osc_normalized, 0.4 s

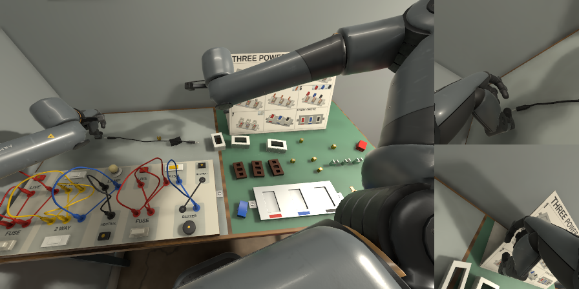R 584 -230 952, -10 -17 -98, 88 -47 0, 10, tips 17 28 108, 26 65 109, 6 44 75, -13 40 66. L 708 241 870, 9 3 -100, -100 0 -9, 9, tips 17 -28 108, 26 -64 109, 6 -43 75, -13 -40 67. Base. Head -20 50. Camera 137 -27 1332, 60 -22 -77, -34 -94 0

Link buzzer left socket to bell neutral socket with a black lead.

[0.106, 0.482, -0.261, -0.015, -0.054, -0.024, 0.80, 0.000, 0.000, 0.000, 0.000, 0.000, 0.000, 0.000, 0.000, 0.000, 0.000, 0.000, 0.000, 0.001, 0.091, 0.134, 0.078, -0.101, -0.024, 0.81, 0.000, 0.000, 0.000, 0.000, 0.000, 0.000, 0.000, 0.000, 0.000, 0.000, 0.000, 0.000, 0.000, 0.000, 0.000, 0.000, 0.000]
